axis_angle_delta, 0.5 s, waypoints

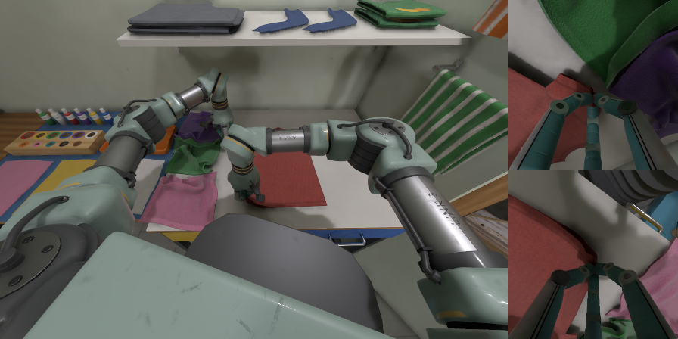R 363 144 800, 0 0 -100, -34 94 0, 2, tips 0 -6 147, 8 7 148, -9 6 147. L 613 327 800, 0 0 -100, -6 100 0, 2, tips 0 8 147, 8 -5 147, -7 -5 148. Base. Head 18 52. Camera 98 25 1313, 58 19 -79, 31 -95 0

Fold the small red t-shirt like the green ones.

right position: 0.0 0.0 0.0; gripper: 2.5; thumb: 0.0 2.3 -1.5; index: -2.6 -1.8 -2.2; middle: 2.8 -1.7 -2.2
left position: 0.0 0.0 0.0; gripper: 2.7; thumb: 0.0 -2.3 -1.5; index: -2.9 1.6 -2.2; middle: 3.0 1.8 -2.4
base: -0.3 0.9 0.0
head: -0.1 0.0
